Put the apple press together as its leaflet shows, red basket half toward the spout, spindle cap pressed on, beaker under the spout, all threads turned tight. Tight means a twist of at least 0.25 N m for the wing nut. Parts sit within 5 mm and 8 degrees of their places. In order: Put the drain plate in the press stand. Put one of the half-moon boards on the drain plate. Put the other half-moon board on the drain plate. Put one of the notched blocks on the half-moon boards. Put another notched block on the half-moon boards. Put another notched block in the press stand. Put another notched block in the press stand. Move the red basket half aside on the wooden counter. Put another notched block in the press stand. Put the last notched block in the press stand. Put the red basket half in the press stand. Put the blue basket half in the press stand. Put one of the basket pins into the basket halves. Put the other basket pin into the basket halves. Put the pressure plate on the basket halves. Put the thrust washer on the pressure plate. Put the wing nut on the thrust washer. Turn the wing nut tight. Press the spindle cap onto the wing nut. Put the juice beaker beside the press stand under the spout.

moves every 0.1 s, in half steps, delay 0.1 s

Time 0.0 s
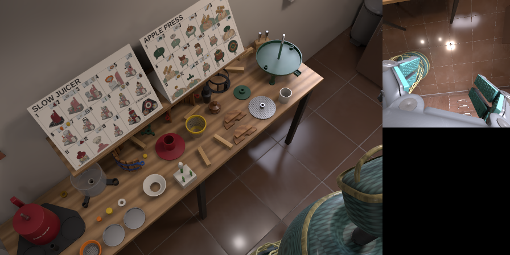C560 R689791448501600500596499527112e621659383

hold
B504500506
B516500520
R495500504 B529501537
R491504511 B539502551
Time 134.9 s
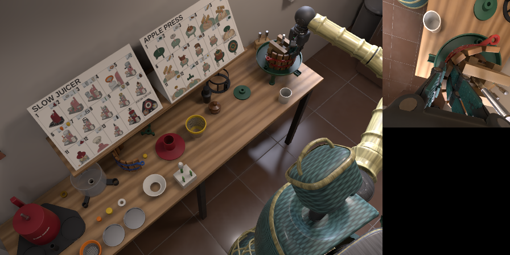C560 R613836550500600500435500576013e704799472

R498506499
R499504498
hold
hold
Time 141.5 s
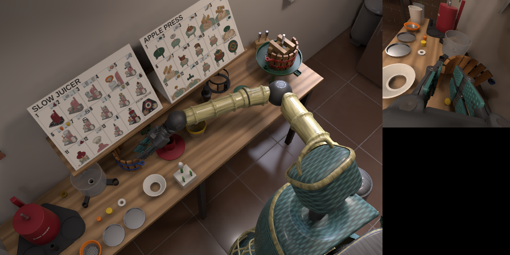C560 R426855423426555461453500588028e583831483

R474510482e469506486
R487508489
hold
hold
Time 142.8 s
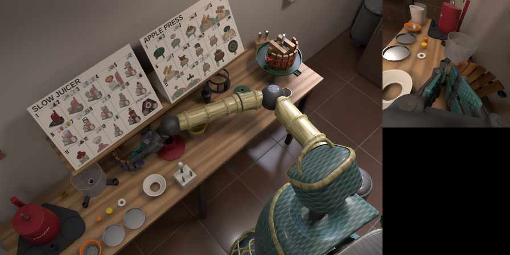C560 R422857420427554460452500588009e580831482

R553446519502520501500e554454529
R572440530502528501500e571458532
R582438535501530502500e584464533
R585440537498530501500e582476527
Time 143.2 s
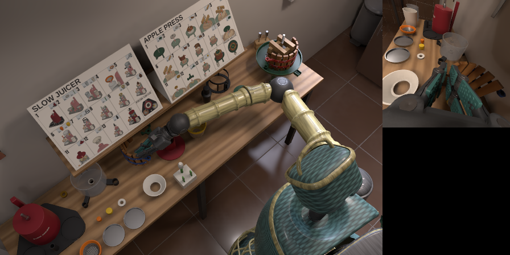C560 R435846425421555474468499595009e594821488

R585444539500530500500e581482523
R588450542501528502500e584486520
R591460545501524502500e588488517
R592466549501522502500e589490513
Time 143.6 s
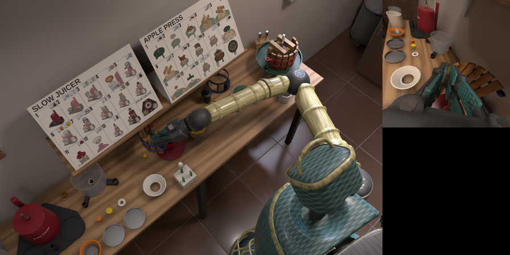C560 R454835434417555492490500600009e613818493

R593476551502520499500e592494510
R594482555502518499500e602496507
R594486557501516502500e606496502
R594492557501516502500e607496498
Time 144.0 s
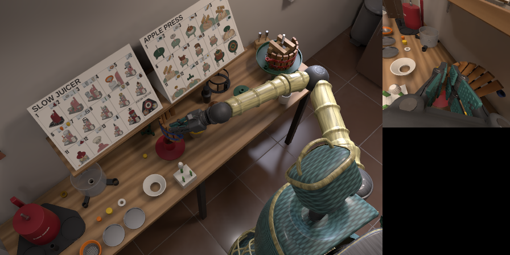C560 R477829447416554506507500600009e634816494

R594494555502516499500e606498494
R594490555502514499500e606494487
R594490557502514501500e611494482
R593492560502516501500e610496478
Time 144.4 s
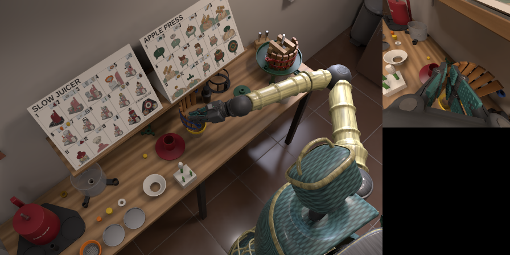C560 R495828458417554515517500599009e658815492

R590494564502516499500e605496473
R586494570502516499500e604490470
R581494575502516499500e597492467
R576492581502518499500e584494467
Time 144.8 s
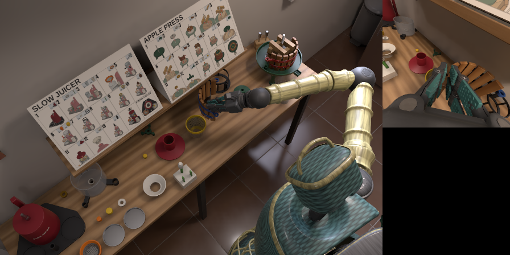C560 R515827472420554525529500596009e680814485

R569494587502518499500e574494467
R566494588502516501500e570500466
R562496591502516501500
R559496594502518499500
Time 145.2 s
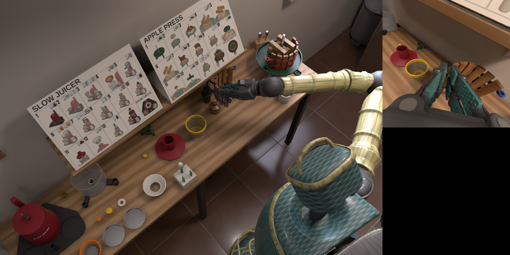C560 R530826492423554535541500591009e696813478

R556494592502518499500
R556494592502518501500
R559494594502518501500e535500478
R559494594502518499500e526506480
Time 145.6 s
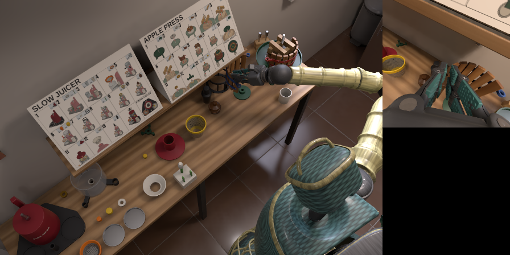C560 R543825513428554544552500585009e705811472

R556494592502518499500
R556494592504518499500
R556496590504518499500
R558494592502520501500
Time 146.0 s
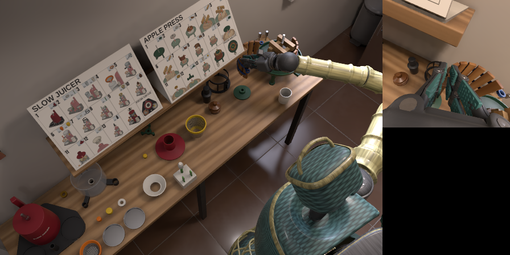C560 R556824533435554554563499578009e709811469

R560494591502522501500e512504491
R562492589502524499500e505504496
R560490577502532499500e498500501
R556486561504540499500e495500504
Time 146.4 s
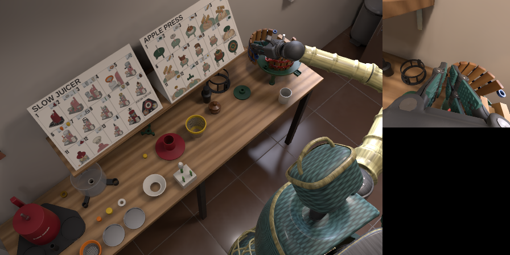C560 R569824554445554564576499565009e710811468

R543486536504536499500e491498507
R525490516502524499500
R510494506502512499500
hold
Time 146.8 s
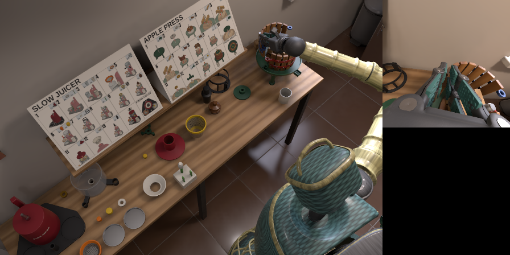C560 R578822561461553575588499547009e709811469

hold
hold
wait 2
R497496497
hold
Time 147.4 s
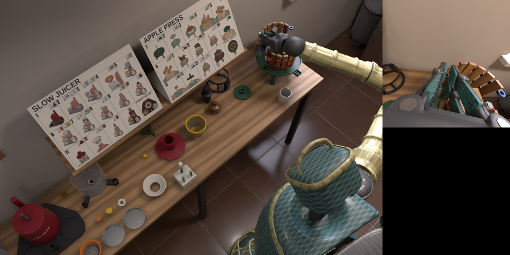C560 R578822561461553575589499546009e709811469

hold
hold
R508504490
R516512481
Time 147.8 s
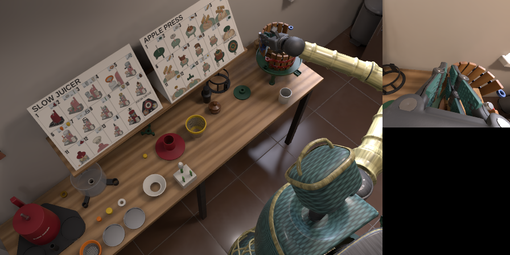C560 R578822561461553575589499546009e710811468

R519516478502498499500
R516520481
R510520485
R507518488
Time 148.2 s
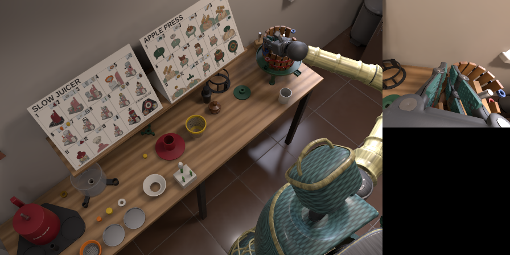C560 R582826557461553575588499547009e714812465

R504508493
R501500498
hold
hold
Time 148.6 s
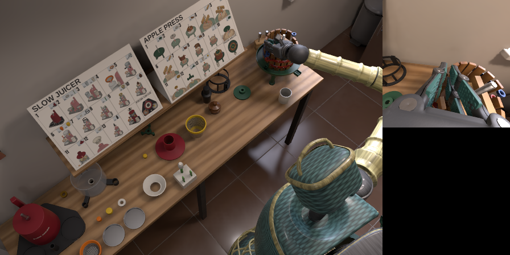C560 R582828556461553575588499547009e715812464

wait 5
R501498498
R501502498
R503506497500498500500
R501508498
R501506498
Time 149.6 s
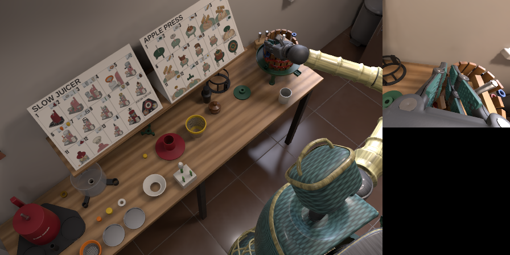C560 R583829556460553574588499548009e716812463

R499506496
R499506496
R501506496
R503506495
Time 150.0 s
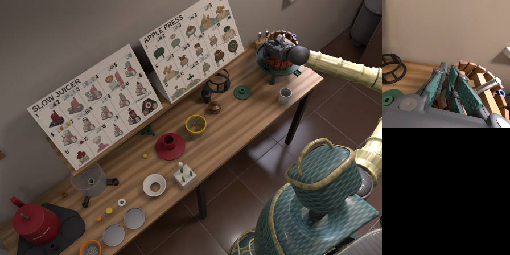C560 R583832556460554574588499548009e716812463

R501508498
R499508498
R499506498
R499504496
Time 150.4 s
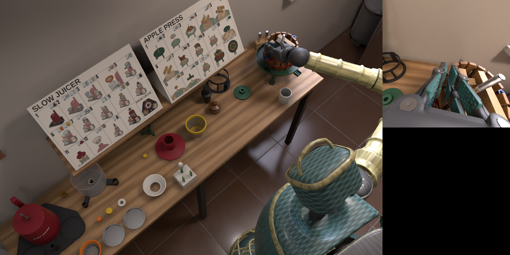C560 R584833555460553574588499548009e717812463

R499498498
hold
hold
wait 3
R499498498500500500510
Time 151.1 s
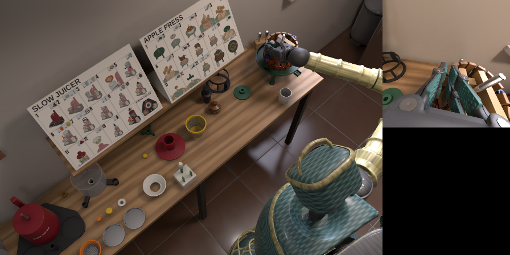C560 R584833555460554574588499548009e717812463

R499498498500500500507
hold
hold
R499496496
R502480491
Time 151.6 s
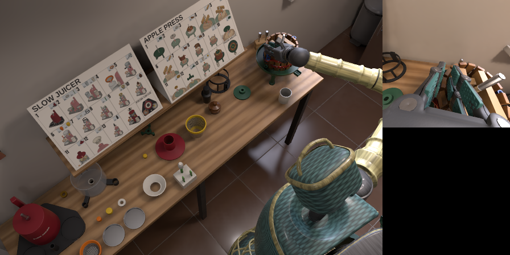C560 R584833555460554574588499548016e717812463

R506458486
R509442487497496497500
R507432496492492494500
R507426517483486490500
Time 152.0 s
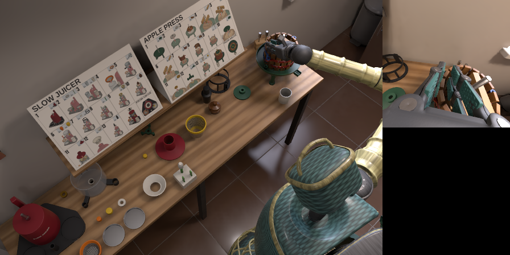C560 R585824553459555573587499550016e718809462

R506426538473480485535
R505448555471476479500e447478541
R503482565471474479500e436484547
R506514575473474476500e428488549
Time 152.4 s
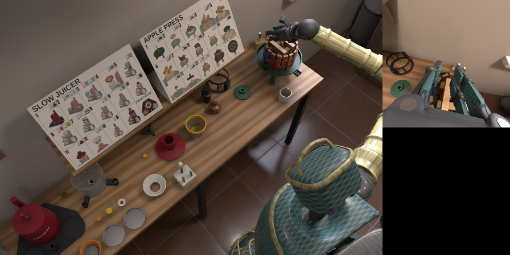C560 R587811562457573554578499563051e707804470

R510528580475474476500e421492551
R508536583477476475500
R509538585478476473500
R508540583479476470500
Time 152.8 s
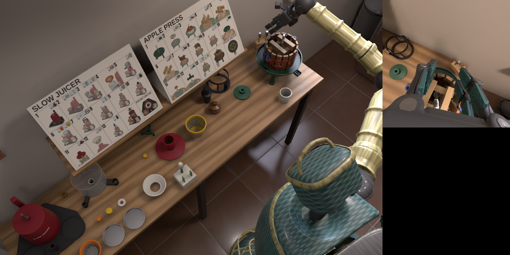C560 R589817580463588529563501577051e688801481

R508542581481476470500
R508552575485476467500e365486543
R510562568487478466500e362496534
R507572556487478468500e360500526
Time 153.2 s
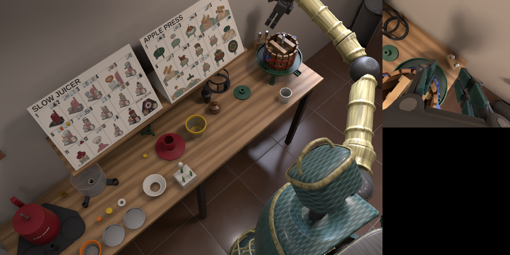C560 R591827597480598509547501588051e659798491

R506576544490480470500e366504518
R505562528495486474500
R504542515499492482500
R505520509501496489500
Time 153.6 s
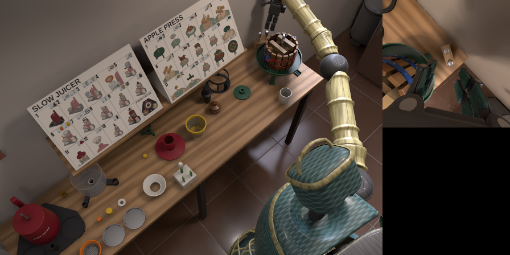C560 R592842606497600499535502594051e636799494

R501506504
hold
hold
R500520500499500498475
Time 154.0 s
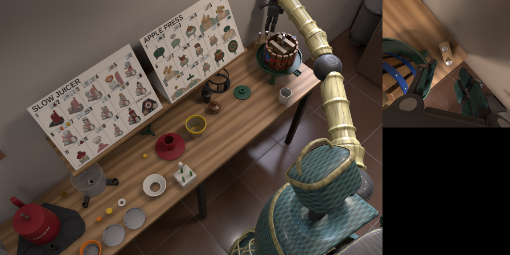C560 R593843607500600500534500594051e634799494

R500544500
R500556500501500498500
R502552499
R499542498
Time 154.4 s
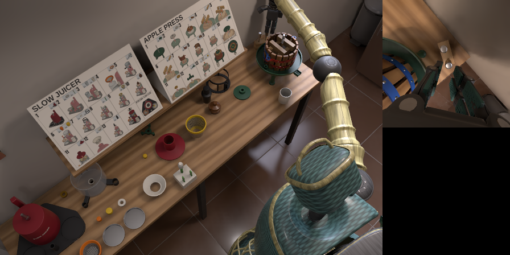C560 R593854607501600500533500594026e636804494

R498530499
R499514498
hold
R499498498
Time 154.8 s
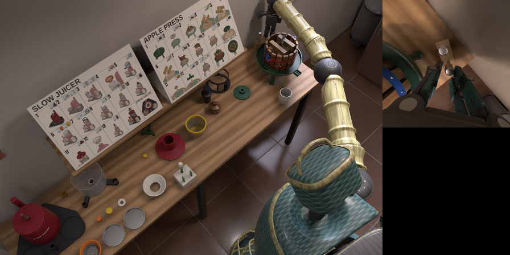C560 R593859607501600500534500594026e637806494

R498498499500500500473
hold
hold
hold
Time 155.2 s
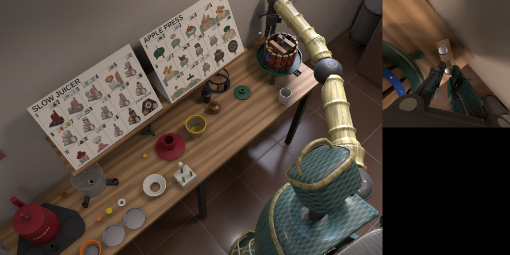C560 R593859607501600500534500594016e636806494

hold
hold
R499476498e498496501
R499452498e498486499
R499436498
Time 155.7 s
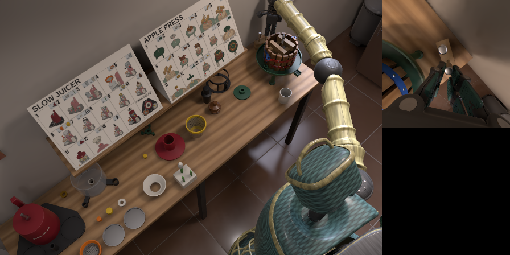C560 R593852607501600500534500594016e636805494

R501430498500496500500
R512422492500482500500
R526414489500466500500
R539404485500454500500e537462492
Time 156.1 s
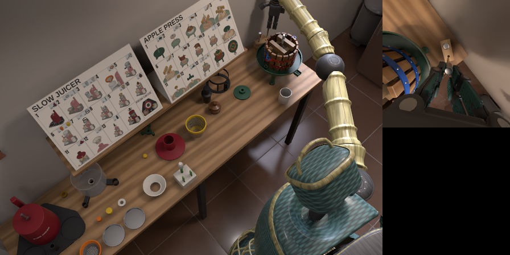C560 R596837606501600500521500598016e638796494

R540404481500448500500
R543412476500446500500
R547422466500446500500
R552438455500446500500
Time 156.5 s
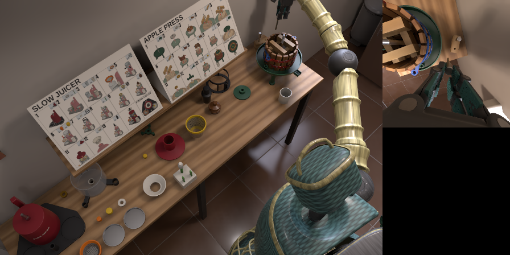C560 R607817599501600501475499597016e651788491

R554454446501446502500e602498480
R556472439498448501500e605500473
R553486436498454501500e602494470
R539494446498464501500
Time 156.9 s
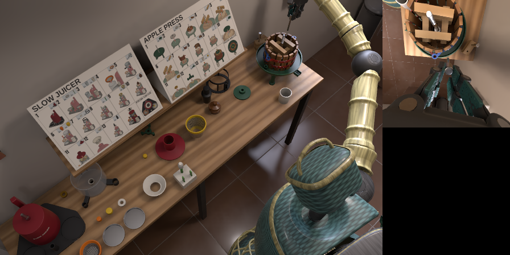C560 R618812588501600502444499583016e675787485

R525498462498476501500
R511500480498488501500
hold
hold
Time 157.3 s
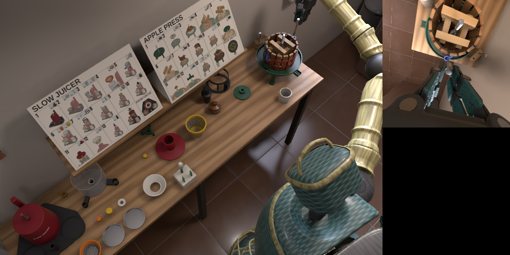C560 R622812583500600501435499576016e682787482

hold
R498500499
R499504498498500501500
R502506499
R502508499
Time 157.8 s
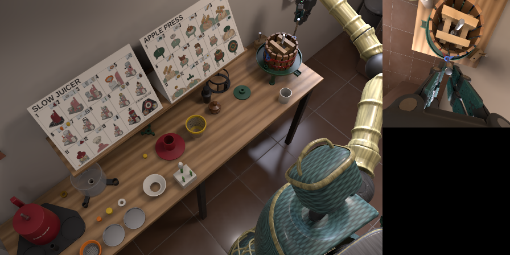C560 R622812583500600500435500576016e682788482

R499508498499500498500
R499506498
R498506499
R499508498
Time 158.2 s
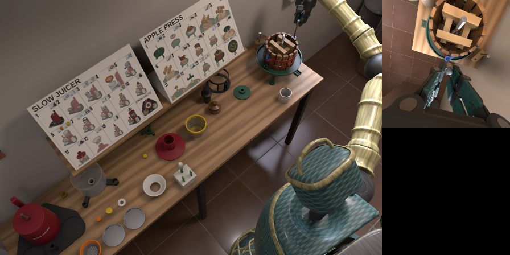C560 R622815583501600500435501576016e682788482

R499508498
R499506498
R498506499
R498508499
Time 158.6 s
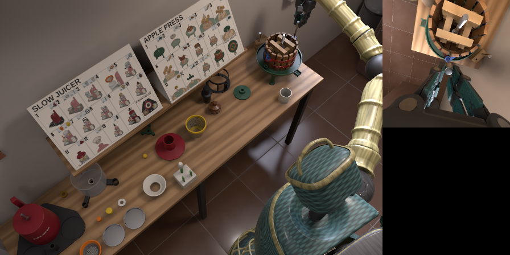C560 R622817583501600500435501576016e683789482

R498508499
hold
hold
hold
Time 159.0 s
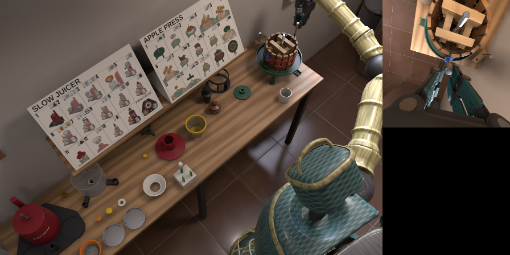C560 R622818583501600500435501576016e683790482

hold
R499516496
R499536496e507520502
R499544498e510528499
R500544500
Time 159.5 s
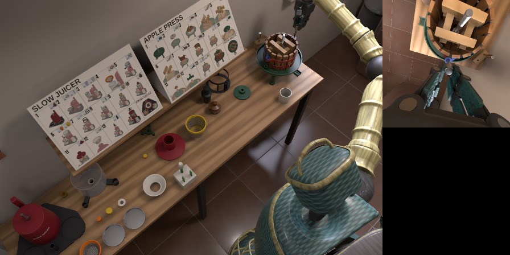C560 R622824583501600500435501576016e684793482

R499538498
R499532498
R498526499
R498524499
